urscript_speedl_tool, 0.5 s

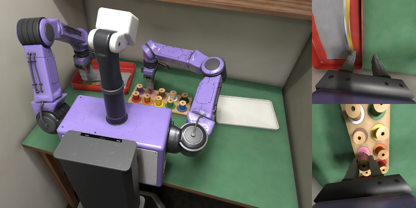R -15 816 956, 0 100 0, -27 0 -96, 32. L -342 772 975, 1 100 0, -31 0 -95, 48. Base. Camera 1699, 1 71 70, 100 -2 0

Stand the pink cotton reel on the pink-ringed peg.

speedl(in_tool([0.001, -0.002, 0.017, 0.00, 0.00, 0.00]), a=5) # right
rq_move(194) # right
speedl(in_tool([0.000, 0.000, 0.000, 0.00, 0.00, 0.00]), a=5) # left
rq_move(125) # left
set_base([0.000, 0.000, 0.000])
